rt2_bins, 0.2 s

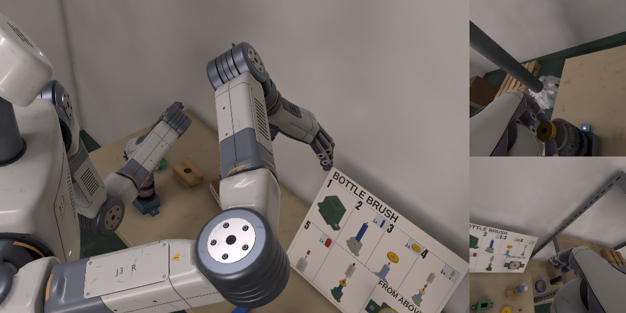R 518 59 1411, 0 0 -100, 100 0 0, 96, tips 15 -12 123, 21 106 124, 4 106 125, -13 107 122, -28 104 102. L 231 574 952, 0 0 -100, 95 -31 0, 13, tips 17 -27 106, 17 -65 108, 6 -45 63, -10 -43 56, -22 -42 51. Base. Camera 299 -742 2116, 11 75 -65, 99 -12 3

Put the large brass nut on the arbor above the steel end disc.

0 128 128 128 128 128 128 0 128 128 128 128 128 128 128 128 128 128 128 128 128 128 128 128 128 126 128 128 128 255 128 128 128 128 128 128 128 128 128 128 128 128 128 128 128 128 128 128
